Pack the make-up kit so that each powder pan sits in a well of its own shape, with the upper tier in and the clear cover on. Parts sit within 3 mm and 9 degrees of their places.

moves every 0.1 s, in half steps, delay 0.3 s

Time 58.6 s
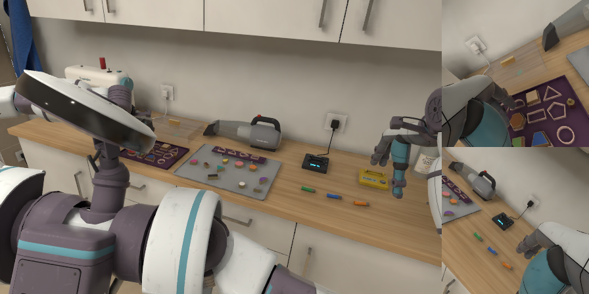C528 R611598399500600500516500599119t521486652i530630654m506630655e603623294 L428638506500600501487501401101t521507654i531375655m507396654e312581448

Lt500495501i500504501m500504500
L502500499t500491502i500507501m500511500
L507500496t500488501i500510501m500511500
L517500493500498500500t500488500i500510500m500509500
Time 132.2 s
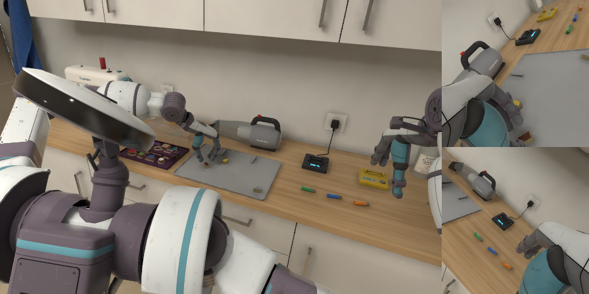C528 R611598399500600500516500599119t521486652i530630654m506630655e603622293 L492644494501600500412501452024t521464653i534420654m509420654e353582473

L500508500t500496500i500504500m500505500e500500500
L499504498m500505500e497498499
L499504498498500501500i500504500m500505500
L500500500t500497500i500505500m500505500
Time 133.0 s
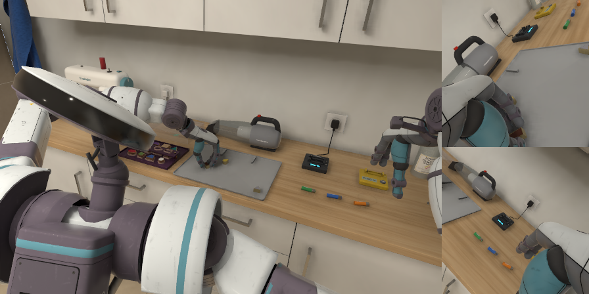C528 R611598399500600500516500599119t521486652i530630654m506630655e602622293 L492651493501600499412500452014t522460653i534426655m509426655e354584474

L500492500t502484495i498506497m499506496
L498480501t502483495i499507498m499507497
L495460503t501485495i499508498
L487446505500494500500m500508497e491470489
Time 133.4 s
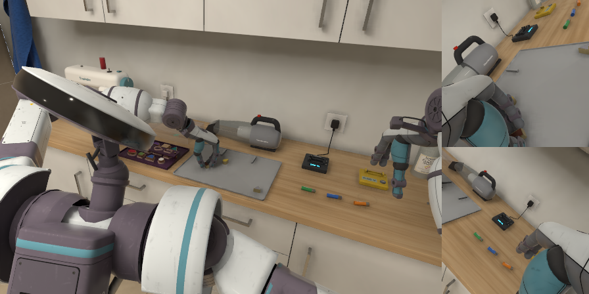C528 R611598399500600500516500599119t521486652i530630654m506630655e602622293 L492650493501600499412500452010t522459653i534427654m509428654e354584474

L467448514500484500500e476466481
L441460526500472500500e453470474
L411480538500460500500e434486468
L391490547500452500500e424492462
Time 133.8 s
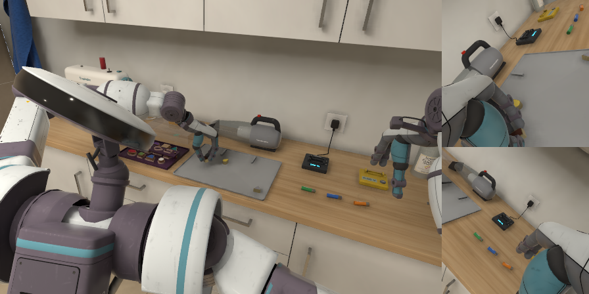C528 R611598399500600500516500599119t521486652i530630654m506630655e602622293 L491642494501600499413500450009t522457652i534428654m509428654e352581473

L381500550500448500500e425494460
L385500548501448502500e432492460
L400500542501452502500
L418502534499460503500
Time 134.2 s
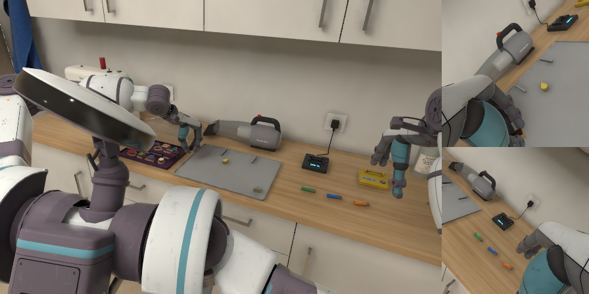C528 R611598399500600500516500599119t521486652i530630654m506630655e603622293 L475638501501600500428501431009t522457652i534428654m509429654e340577467

L447504525499474503500
L469506515501486502500
L488510507
L497512502501498502500
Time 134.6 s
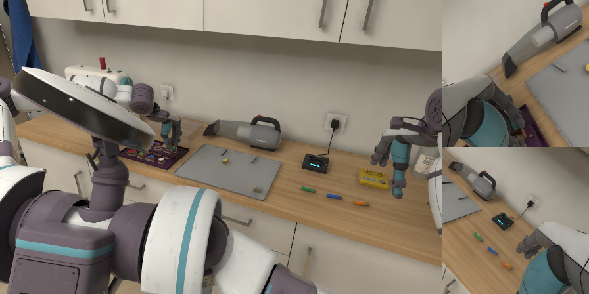C528 R611598399500600500516500599119t521486652i530630654m506630655e602622293 L453638510502600500457500410009t522457652i534428654m509429654e328578460

hold
L502504499
L500502500
hold
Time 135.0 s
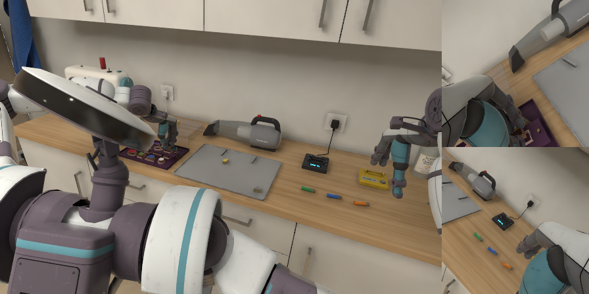C528 R611598399500600500516500599119t521486652i530630654m506630655e602622293 L450640511501600500460501408009t522457652i534428654m509429654e326579459

hold
hold
L500500500501502497500
L502500499503506496500e489498492
L500500500503506496500
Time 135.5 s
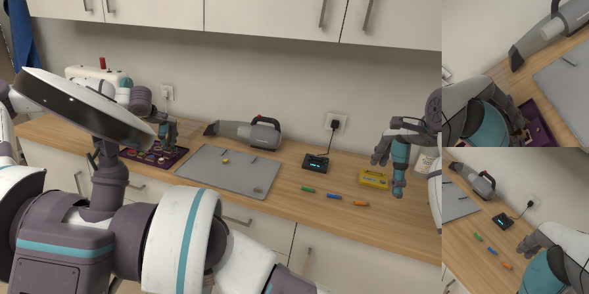C528 R611598399500600500516500599119t521486652i530630654m506630655e602622293 L450641511501600500460501408009t522457652i534428654m509429654e326579459

L500502500503504496500
L500512500
L499518498
L500516500
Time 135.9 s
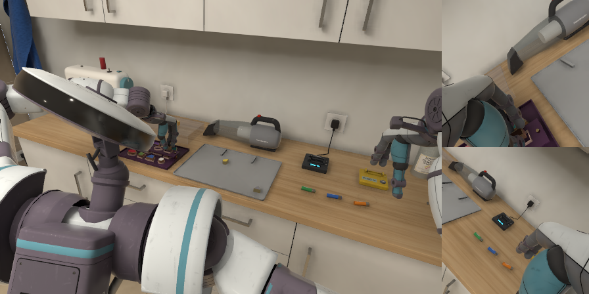C528 R611598399500600500516500599119t521486652i530630654m506630655e602622293 L451640511503600502457503410009t522457652i534428654m509429654e325579458

L500510500t501489497i499506498m499506498
L500508500t500496499i500502499m500502499
Lt500501500i500499500m500499500
hold
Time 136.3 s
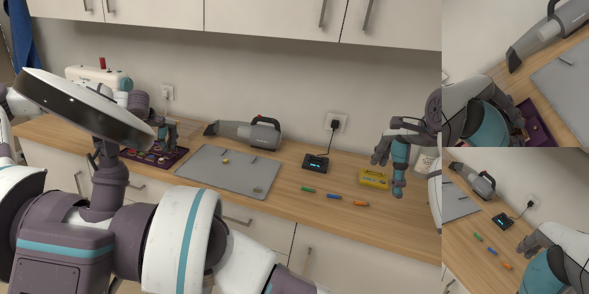C528 R611598399500600500516500599119t521486652i530630654m506630655e602622293 L451643511504600502457503410009t522457652i534428654m509429654e324581458

Li500499500m500499500
L500496500t500501500i500499500m500499500
L502490499t500503500i500497500m500497500
L504478500500498500500
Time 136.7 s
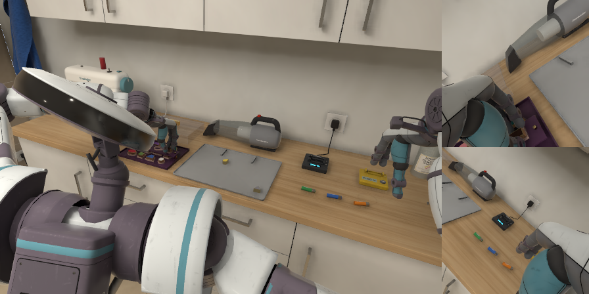C528 R611598399500600500516500599119t521486652i530630654m506630655e602622293 L451644511504600502457503410013t521460653i534427654m509427655e324581458

L509474500500494500500t500501500
L528478496498484501500t500504500i500495500m500495500
L550488491498472501500t500504500i500495500m500494500e563468531
L578494484498458501500e606454546
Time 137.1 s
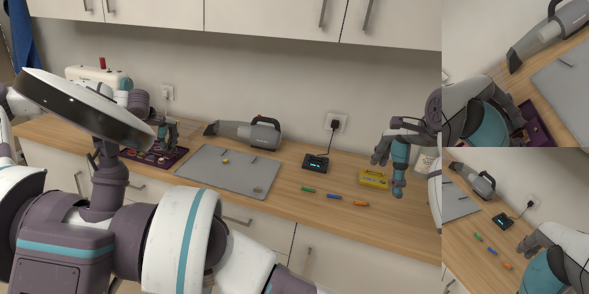C528 R611598399500600500516500599119t521486652i530630654m506630655e602622293 L451641511504600502458503409018t521462653i534424654m509424655e324581458

L599498481498446501500e641454556
L614500478497436504500e673456559
L620502477499432503500e689460550
L622500476499432503500e697466537
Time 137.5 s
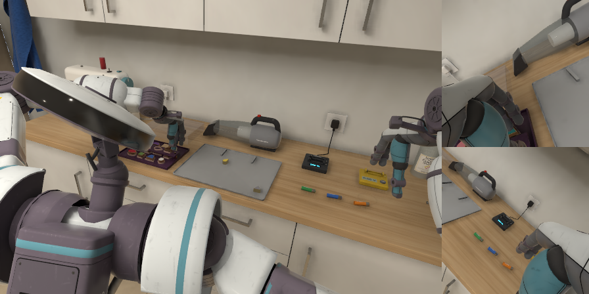C528 R611598399500600500516500599119t521486652i530630654m506630655e603622293 L462639509504600501479502402027t521466653i534419654m509419655e336575464

L620500477499434503500t500500501e698476522
L615498477499436503500
L609500478500440504500
L590502481499448503500
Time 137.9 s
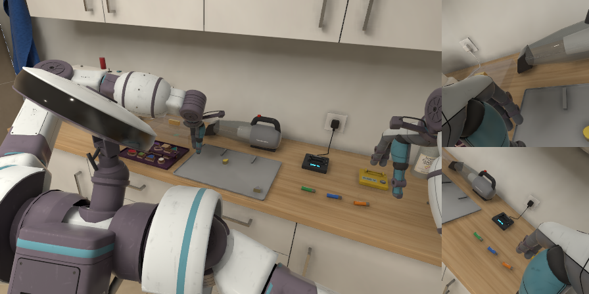C528 R611598399500600500516500599119t521486652i530630654m506630655e603622293 L486639504503600501525500403027t521466653i534419654m509418655e371567474

L570504486499460503500e610506489
L542510493501476502500e570506490
L522514494501488502500
L508520498
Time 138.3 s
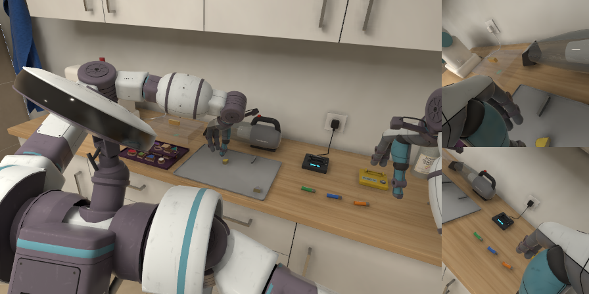C528 R612598399500600500516500599119t521486652i530630654m506630655e602622293 L506639500501600500561500420027t521466654i534419654m509418655e405568475

L503518501
L501514502
L500508500
hold
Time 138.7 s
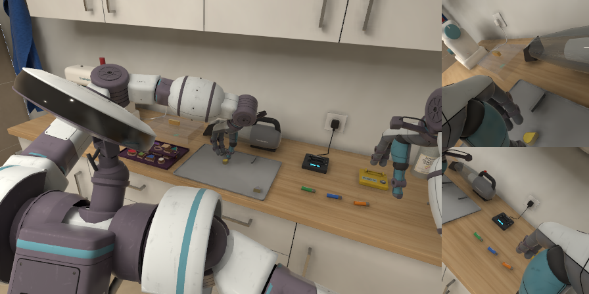C528 R611598399500600500516500599119t521486652i530630654m506630655e603622293 L510642499500600501567500426027t521466654i534419654m509418655e415569473

hold
hold
L502508503
L505516509
L507530508
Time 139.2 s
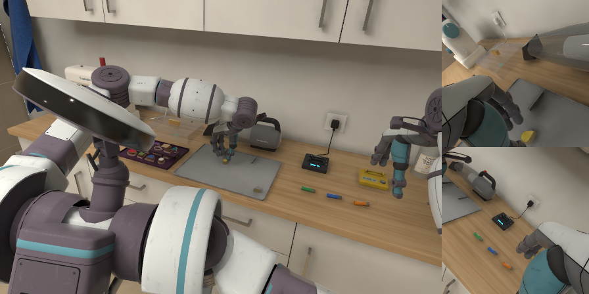C528 R611598399500600500516500599119t521486652i530630654m506630655e603622293 L510644499500600501567500426027t521466654i534419654m509418655e416570474

L503534505
L500528500
L500516500t500497500i500501500m500502500
L500508500t500494500i500505500m500505500
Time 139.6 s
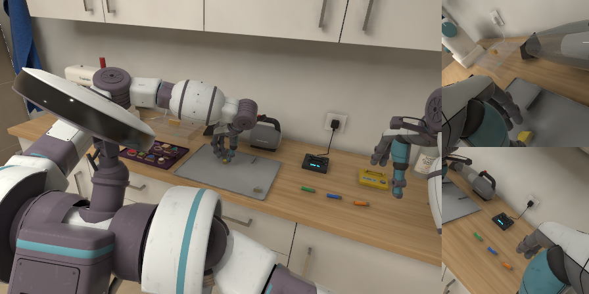C528 R611598399500600500516500599119t521486652i530630654m506630655e603622293 L511647500500600500567500425027t521466654i534419654m509418655e416573474

Lt500494500
L500502500t500494500i500505500m500505500
Lt500494500i500505500m500505500
Lt500494500i500505500m500505500
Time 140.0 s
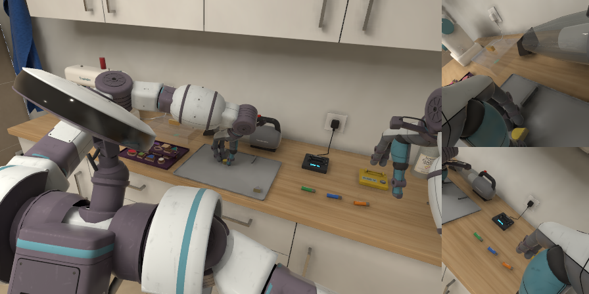C528 R611598399500600500516500599119t521486652i530630654m506630655e603622293 L511651500500600501567500426023t521463654i534420655m509420655e417575475

Lt500499499i499500500m500502500
Lt501491497i499503499m499503498
L500502500t501485495i498506498m499505497
L500494500t502480493i499509497m499507496e498488497
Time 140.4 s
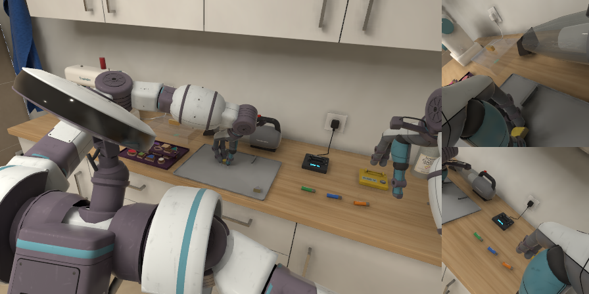C528 R611598399500600500516500599119t521486652i530630654m506630655e603622293 L511651500500600501567500425014t521459654i534425655m510426655e417575475

L498482501
L494458501500502500500t502483494i498510496m500507497
L485444502500506500500t502484495
L461446508500518500500
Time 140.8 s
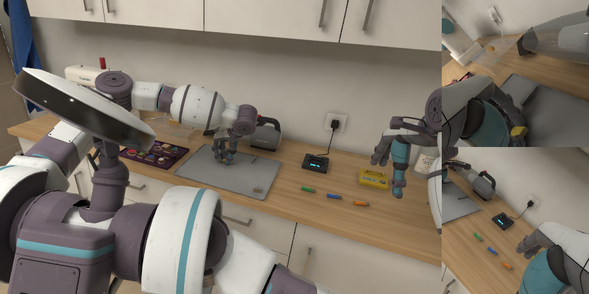C528 R611598399500600500516500599119t521486652i530630654m506630655e602622293 L511651500500600501567500425011t521457653i534425655m509427654e417575475

L433460515500530500500e401468503
L400480522500542500500e361476505
L379490526500552500500e328486500
L368500526499558498500e310502492
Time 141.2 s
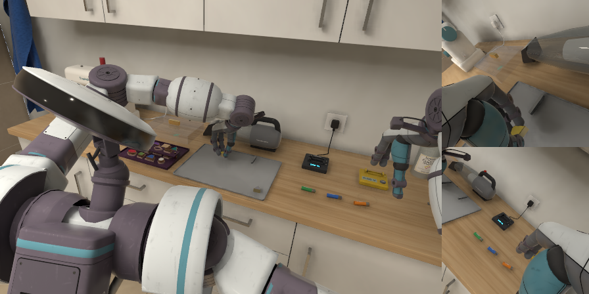C528 R611598399500600500516500599119t521486652i530630654m506630655e602622293 L508641501500600501562501422010t521456653i534424655m509427654e411569474

L366500527499560498500e300512479
L366500527500558500500e305524467
L367498529500558500500e309534453
L369500528497558499500e315542441
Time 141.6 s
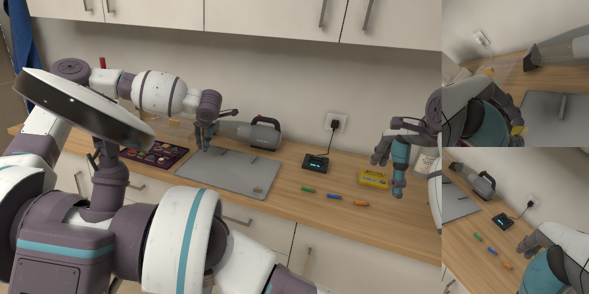C528 R611598399500600500516500599119t521486652i530630654m506630655e602622293 L486639506500600501533501405010t521456653i534425655m509427654e380566474

L371500528499556498500e330544430
L386500525499550498500
L408500520499542498500
L440502515499528498500
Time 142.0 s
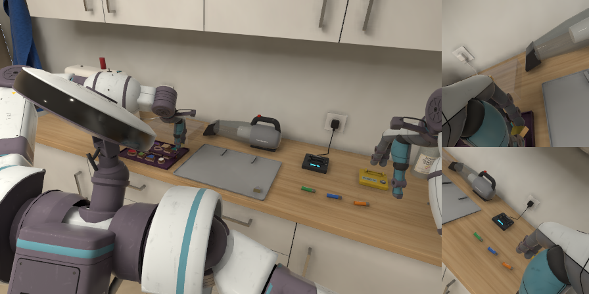C528 R611598399500600500516500599119t521486652i530630654m506630655e602622293 L459638512500600501492501400010t521456653i534425655m509427654e342572466

L465506511500516500500
L485510506
L497510502t501487496i498510497m500505498
L500508500t501490497i498509497m500503499
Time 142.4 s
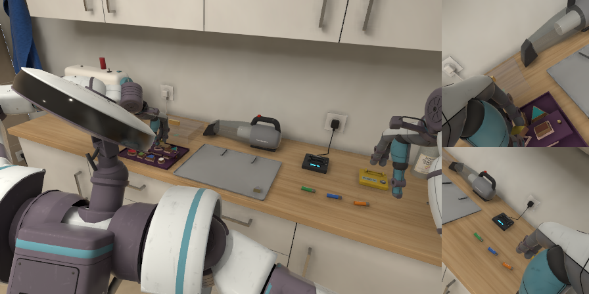C528 R611598399500600500516500599119t521486652i530630654m506630655e602622293 L441638515500600501464501407010t521456653i534425655m509427654e319580454

hold
hold
L500500500t501489497
hold
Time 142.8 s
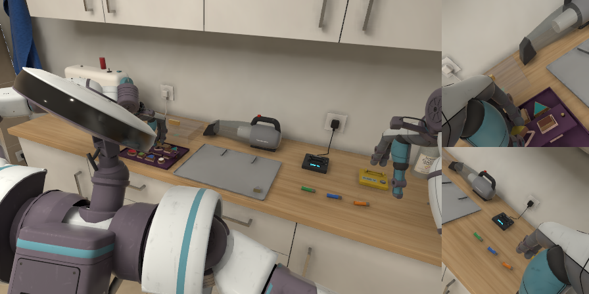C528 R611598399500600500516500599119t521486652i530630654m506630655e602622293 L438640516500600501460501408010t521456653i534425655m509427654e317582453

hold
L499500498500496500500
L499500498501492502500e505490502
L498500497503488501500e510484501
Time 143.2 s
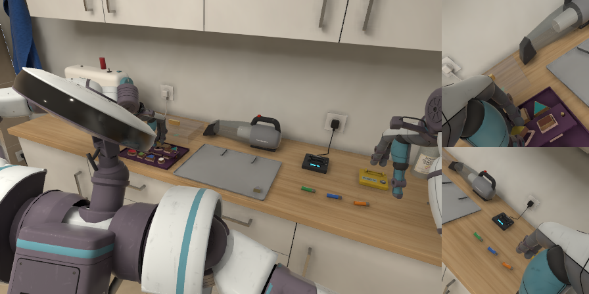C528 R611598399500600500516500599119t521486652i530630654m506630655e602622293 L438640516500600501460501408011t521457653i534425654m509427654e317582453

L499500498504488503500
L501502497
L502506499
L500512500
